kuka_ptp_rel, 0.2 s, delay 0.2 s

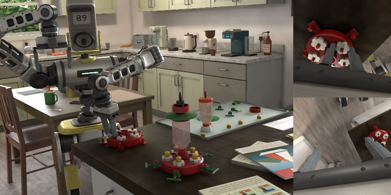R joints 154 45 -108 111 -40 102 -117, 291 -178 305, 0 0 -100, 0 100 0, 110. L joints 106 2 -108 79 -70 88 4, 433 -6 50, -7 19 -98, -93 -38 -1, 34. Torso joints 407. Base. Camera 1742 -346 486, -91 34 -22, 36 93 -5

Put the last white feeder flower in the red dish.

L: PTP_REL {A1 0.20, A2 -0.02, A3 0.16, A4 -0.16, A5 0.15, A6 0.26, A7 -0.12}
L: GRIP(48.9)
